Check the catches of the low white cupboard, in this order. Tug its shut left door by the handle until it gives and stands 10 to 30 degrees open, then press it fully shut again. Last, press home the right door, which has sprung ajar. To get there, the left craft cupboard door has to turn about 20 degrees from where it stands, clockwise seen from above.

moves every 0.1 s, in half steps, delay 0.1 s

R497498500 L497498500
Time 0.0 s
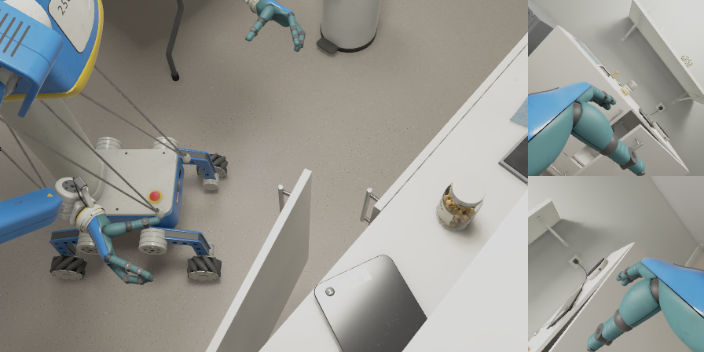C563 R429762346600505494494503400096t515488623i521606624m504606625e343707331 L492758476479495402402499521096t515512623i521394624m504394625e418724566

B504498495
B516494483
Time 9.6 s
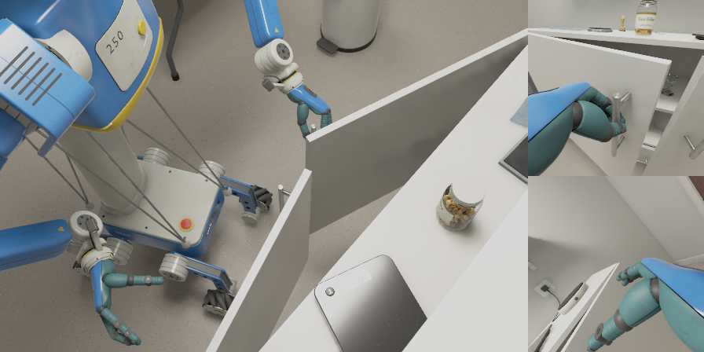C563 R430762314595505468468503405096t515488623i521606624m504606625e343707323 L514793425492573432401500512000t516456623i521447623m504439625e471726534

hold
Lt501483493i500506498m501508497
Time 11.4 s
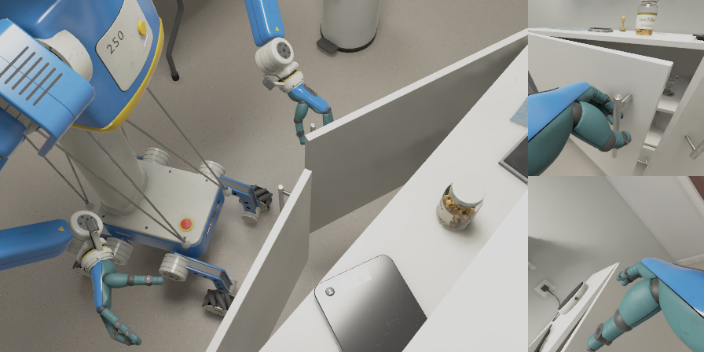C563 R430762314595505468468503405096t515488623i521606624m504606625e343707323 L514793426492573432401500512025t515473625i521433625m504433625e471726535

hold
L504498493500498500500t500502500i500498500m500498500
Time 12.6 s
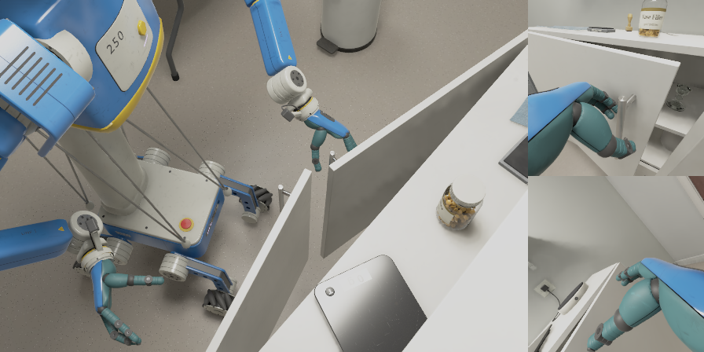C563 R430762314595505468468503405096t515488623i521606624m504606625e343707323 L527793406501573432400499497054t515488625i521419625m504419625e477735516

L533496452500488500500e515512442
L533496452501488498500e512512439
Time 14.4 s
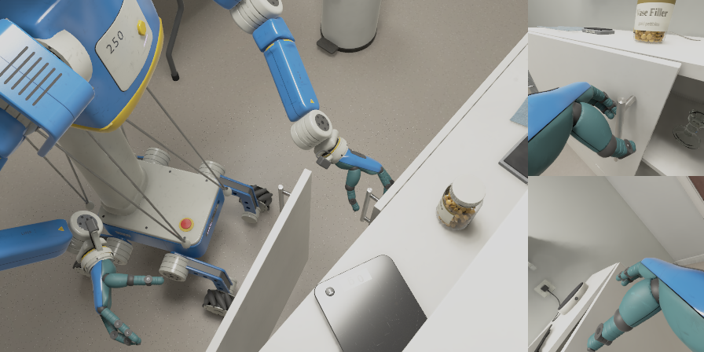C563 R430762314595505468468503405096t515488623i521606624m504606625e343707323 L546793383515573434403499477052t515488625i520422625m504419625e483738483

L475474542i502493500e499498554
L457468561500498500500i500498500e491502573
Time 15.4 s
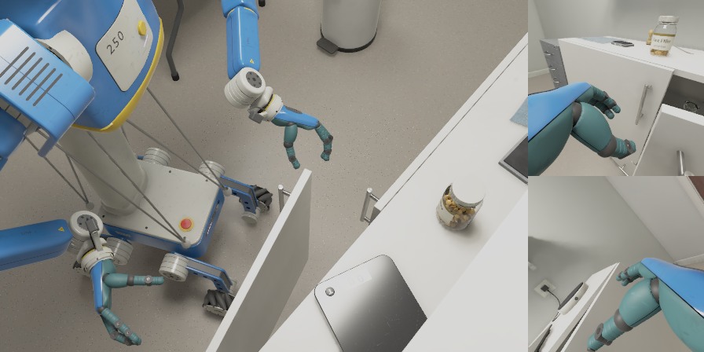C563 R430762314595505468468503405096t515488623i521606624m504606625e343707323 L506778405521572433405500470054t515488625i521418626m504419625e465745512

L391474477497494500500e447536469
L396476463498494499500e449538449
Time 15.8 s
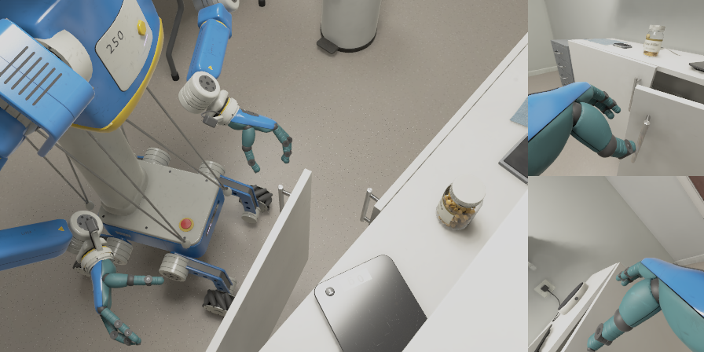C563 R430762314595505468468503405096t515488623i521606624m504606625e343707323 L485773397525570434406500465054t515488625i521419626m504419625e454753503

L432498412497494500500e462526398
L454506405498496499500e471514395
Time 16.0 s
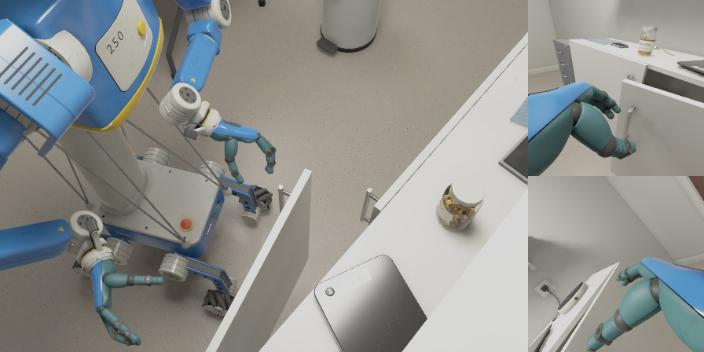C563 R430762314595505468468503405096t515488623i521606624m504606625e343707323 L478773388526570433407500463054t515488625i521419626m504419625e450756492

L486514405500496500500e485504402
L517518418e501494418
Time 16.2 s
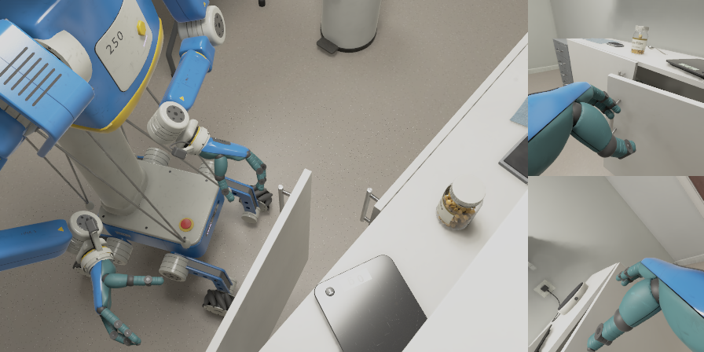C563 R430762314595505468468503405096t515488623i521606624m504606625e343707323 L475774378528570434408500462054t515488625i521419626m504419625e448756481

L536514441
L541508466
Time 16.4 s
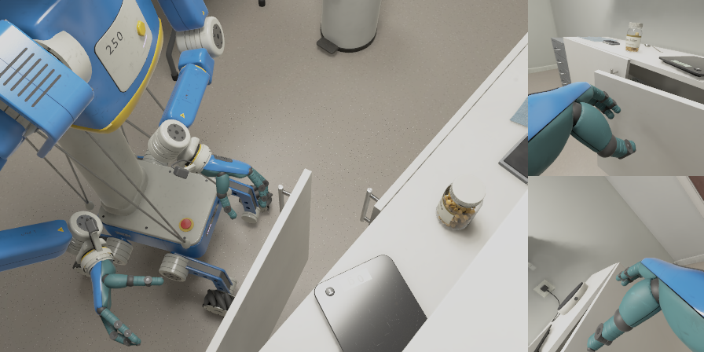C563 R430762314595505468468503405096t515488623i521606624m504606625e343707323 L478776372528570434408500461054t515488625i521419626m504419625e448756477

L539502481
L537498484
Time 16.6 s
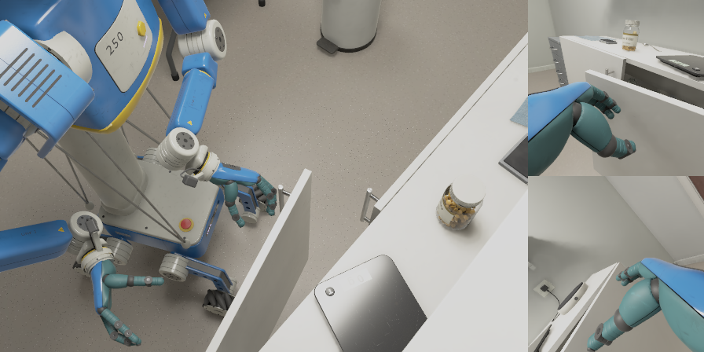C563 R430762314595505468468503405096t515488623i521606624m504606625e343707323 L483777368528570434408500461054t515488625i521419626m504419625e450754473

L538496482
L542496481e524488481
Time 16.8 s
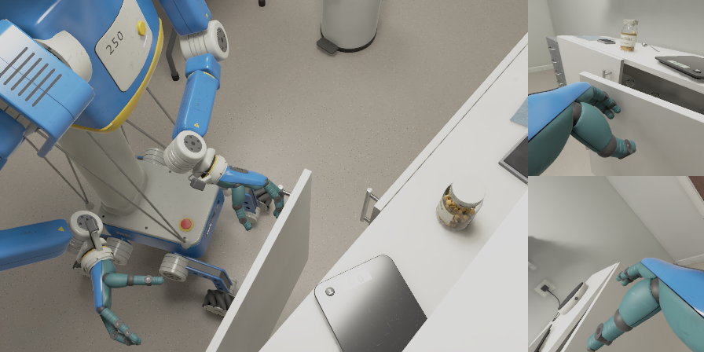C563 R430762314595505468468503405096t515488623i521606624m504606625e343707323 L486777367528570434408500461053t515488625i521420626m504419625e451754472

L546496476e528486476
L546498476i500498500e526486475
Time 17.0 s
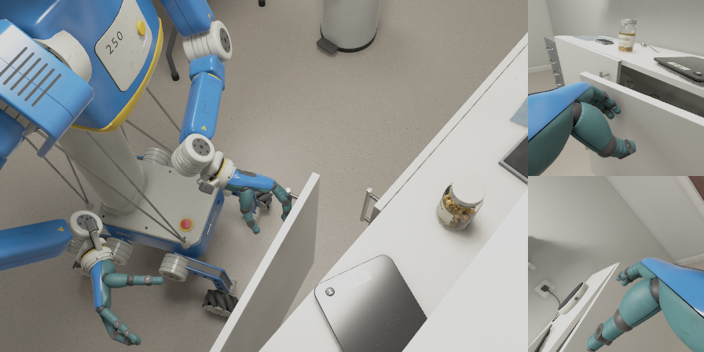C563 R430762314595505468468503405096t515488623i521606624m504606625e343707323 L492777364528570434408500461053t515488625i521419626m504419625e455752468

L543498476e535480474
L540496476i500499500e545474475
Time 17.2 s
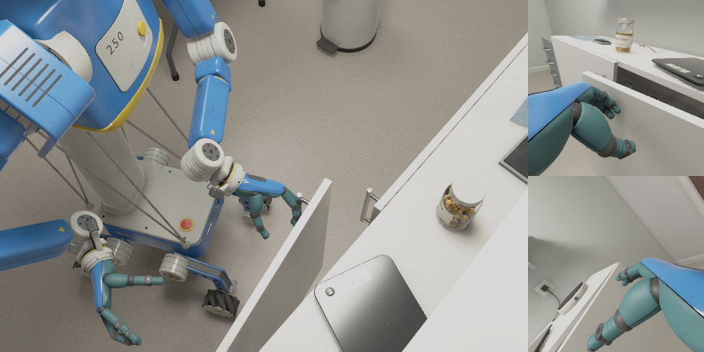C563 R430762314595505468468503405096t515488623i521606624m504606625e343707323 L497777361527570434408500461054t515488625i521419626m504419625e458750466

L542496475e550468471
L541498472e548466470
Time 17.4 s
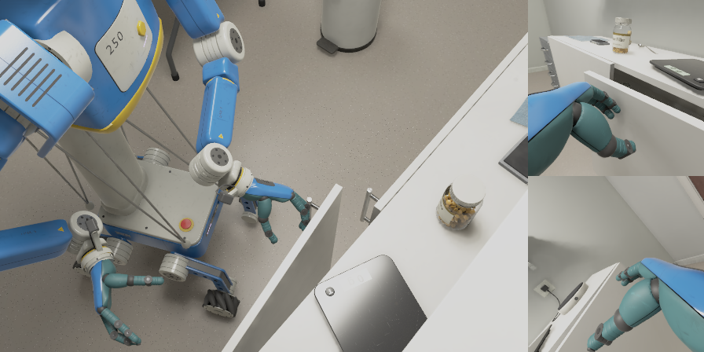C563 R430762314595505468468503405096t515488623i521606624m504606625e343707323 L500777359528570434408500461054t515488625i521418626m504419625e461749464

L541496472e545464467
L541496472e541462466
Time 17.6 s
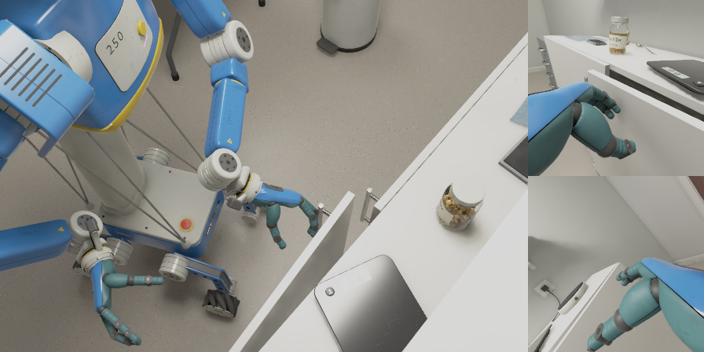C563 R430762314595505468468503405096t515488623i521606624m504606625e343707323 L506777355528570434408500461054t515488625i521418626m504419625e468743460

L537496471e537462465
L533496473e533462467
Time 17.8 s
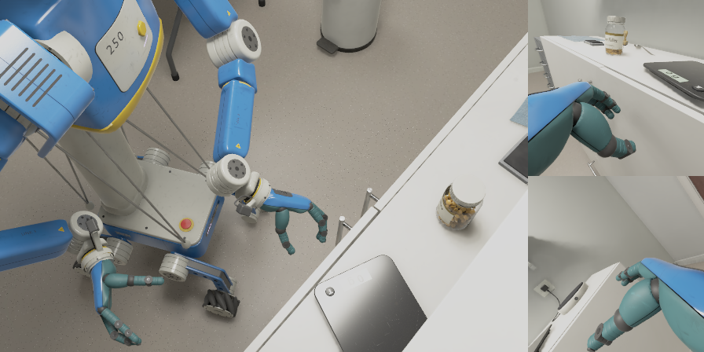C563 R430762314595505468468503405096t515488623i521606624m504606625e343707323 L509777352528570434408500461054t515488625i521418626m504419625e471741458

L528496479e524468471
L523496485e516474477
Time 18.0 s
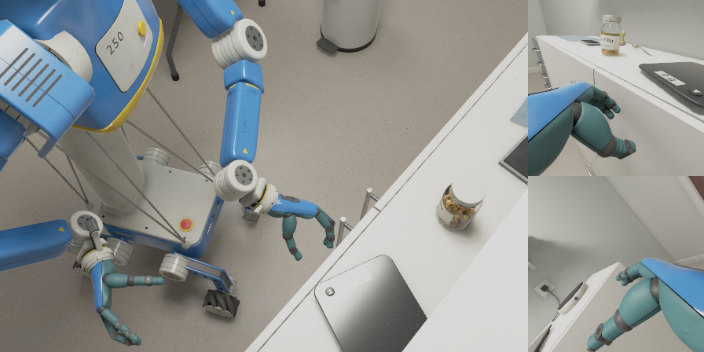C563 R430762314595505468468503405096t515488623i521606624m504606625e343707323 L513777349528570434408500461054t515488625i521418626m504419625e475736453

L515496489e513480482
L509496492e510484485
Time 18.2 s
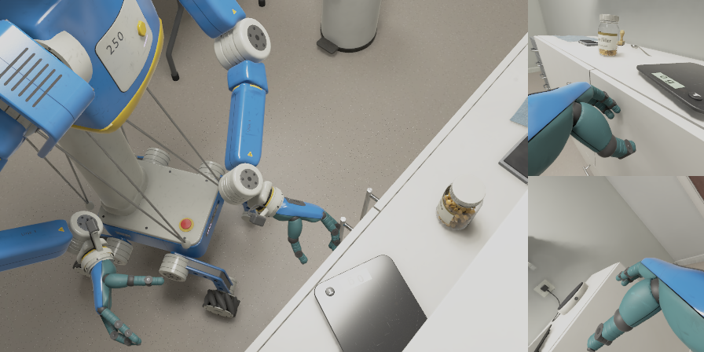C563 R430762314595505468468503405096t515488623i521606624m504606625e343707323 L515777348528570434408500461053t515488625i520420625m504419625e477734452

L506496492e506488489
Le504494493
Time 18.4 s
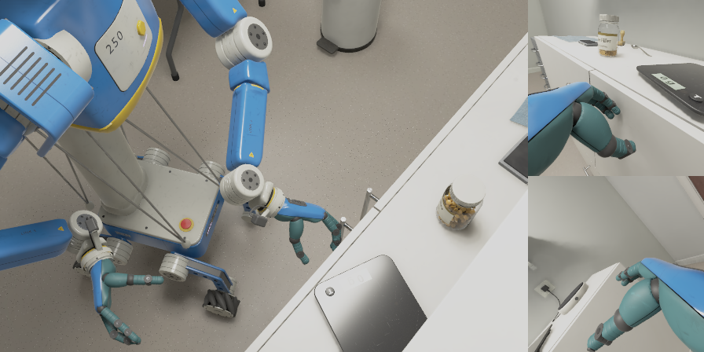C563 R430762315595505468468503405096t515488623i521606624m504606625e343707323 L515777348528570434408500461052t515488625i520421625m504419625e477733451

Li502496500
L501498493498502499500
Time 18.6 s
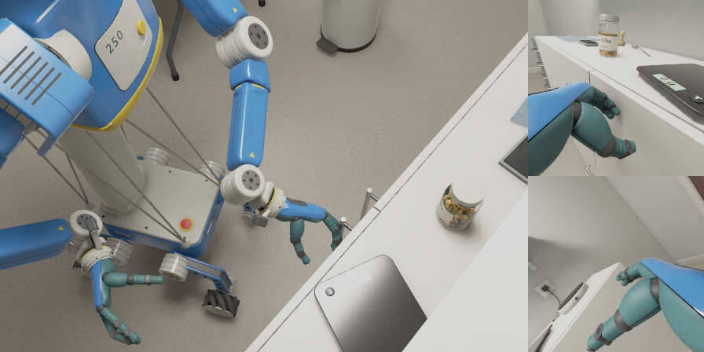C563 R430762315595505468468503405096t515488623i521606624m504606625e343707323 L516777347528570435408500460052t515488625i519422625m504419625e478733451

Li503495500
Li503494501
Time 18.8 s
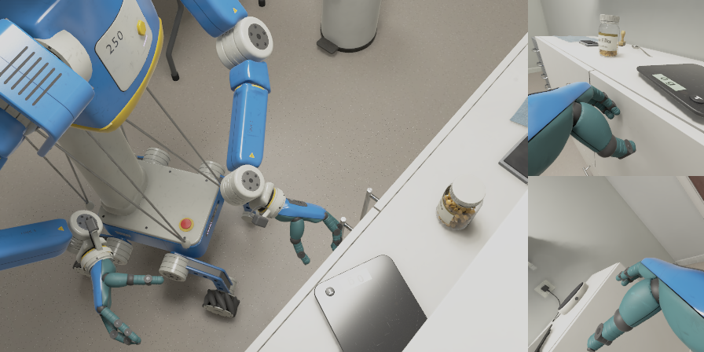C563 R430762315595505468468503405096t515488623i521606624m504606625e343707323 L516777347529570434408500460052t515488625i519422625m504419625e477733451

L501498496t500506500i504488501m500494501
L494496501t500517499i505474499m500482500e506496505
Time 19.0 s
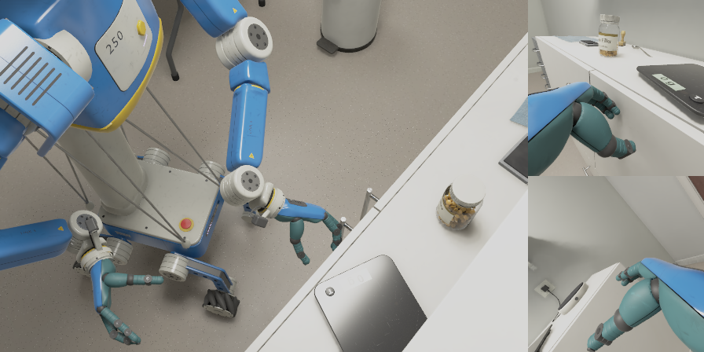C563 R430762315595505468468503405096t515488623i521606624m504606625e343707323 L515777347529570434408500460054t515488625i519421625m504418625e477733451

L487494510t500520499i506466496m500477500e511498515
L477488528t500518499i506466494m500481500e513506529
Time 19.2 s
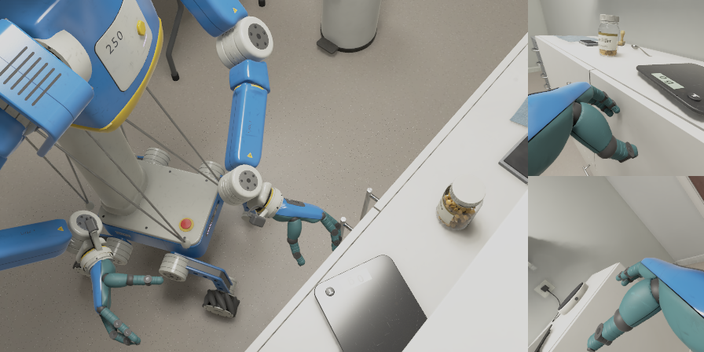C563 R430762314595505468468503405096t515488623i521606624m504606625e343707323 L514777347528570434408500461071t515497625i520414626m504408626e478733451

L469484544t500511499i505474493e509514542
L453476557i501492497e508518553
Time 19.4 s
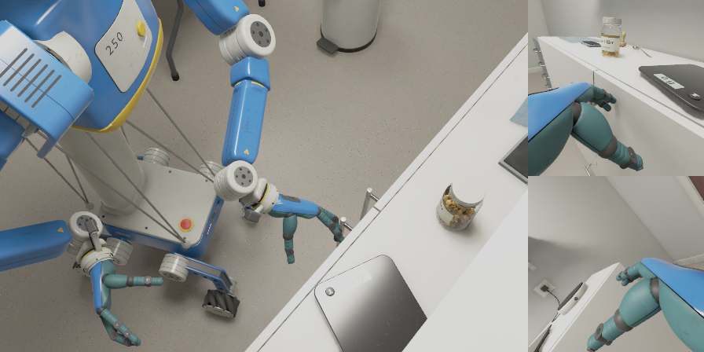C563 R430762314595505468468503405096t515488623i521606624m504606625e343707323 L510775352528570434408500461096t515511624i525386621m504394626e479734456

L446468565i497506502e506518555
L449466561i496510504e506514549
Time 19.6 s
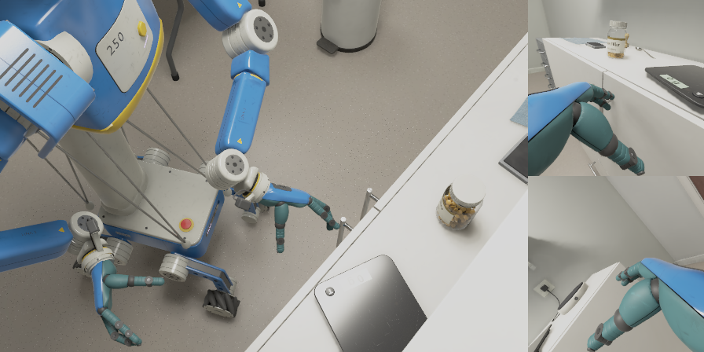C563 R430762314595505468468503405096t515488623i521606624m504606625e343707323 L505772358528570434408500461096t515512623i524386621m504394626e480736462

L459466552
L472474537
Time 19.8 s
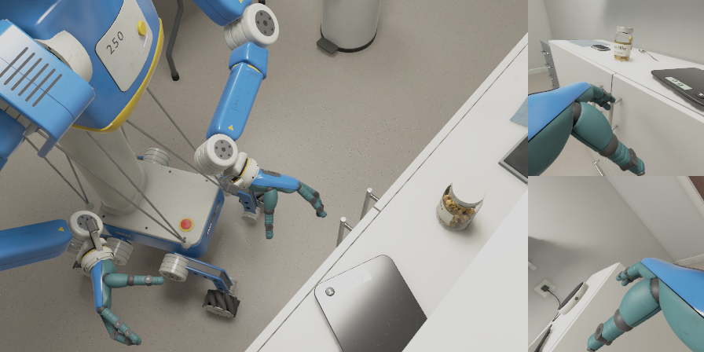C563 R430762314595505468468503405096t515488623i521606624m504606625e343707323 L501770362528569434408500461096t515512623i522392623m504394626e481736465

L482482524
L490490512
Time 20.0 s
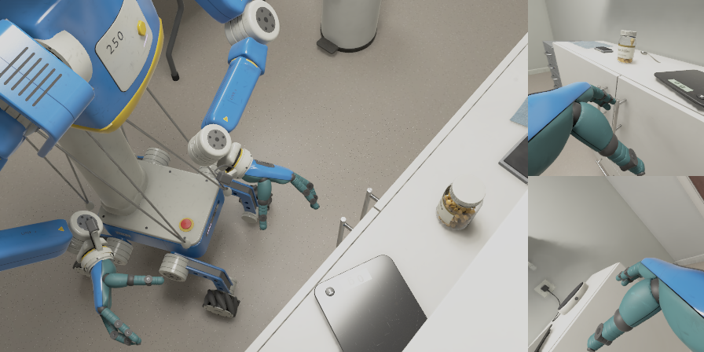C563 R430762314595505468468503405096t515488623i521606624m504606625e343707323 L499767366528569434408500461096t515512623i521394624m504394626e481737468

L495494506
hold
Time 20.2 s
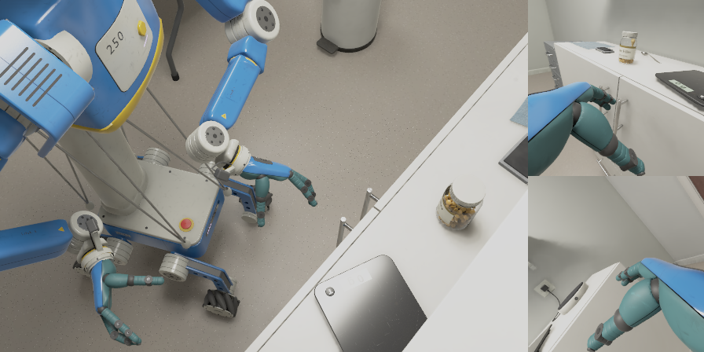C563 R430762314595505468468503405096t515488623i521606624m504606625e343707323 L498767367528570434408500461096t515512623i521394624m504394626e481738469

hold
hold
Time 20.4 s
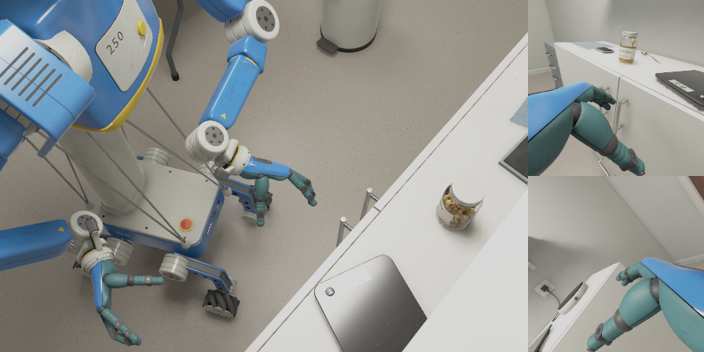C563 R430762314595505468468503405096t515488623i521606624m504606625e343707323 L498767367528570434408500461096t515512623i521394624m504394626e481738469

hold
hold
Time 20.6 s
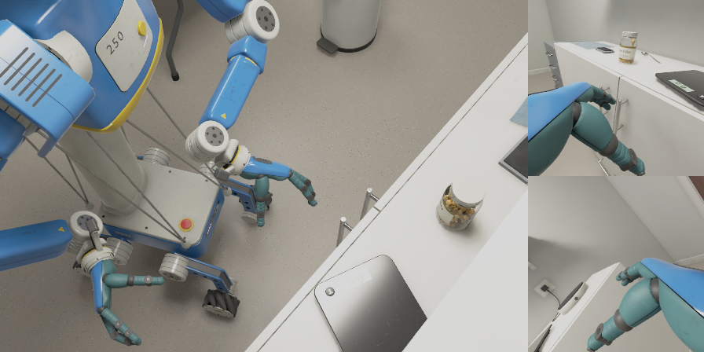C563 R430762314595505468468503405096t515488623i521606624m504606625e343707323 L498767367528570434408500461096t515512623i521394624m504394626e481738469

hold
hold
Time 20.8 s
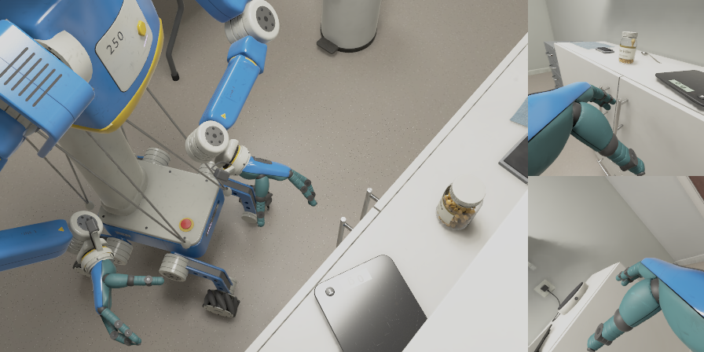C563 R430762314595505468468503405096t515488623i521606624m504606625e343707323 L498767367528570434408500461096t515512623i521394624m504394626e481738469

hold
hold
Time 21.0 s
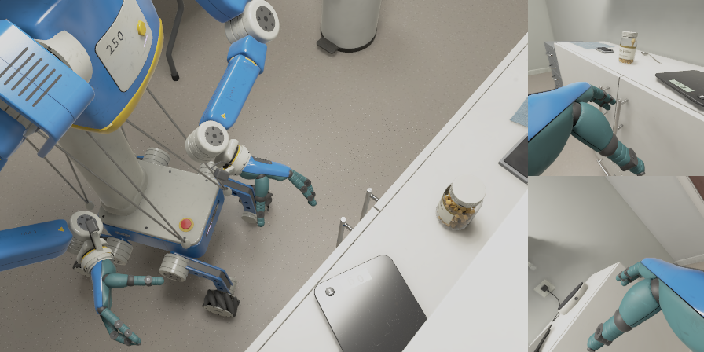C563 R430762314595505468468503405096t515488623i521606624m504606625e343707323 L498767367528570434408500461096t515512623i521394624m504394626e481738469

done
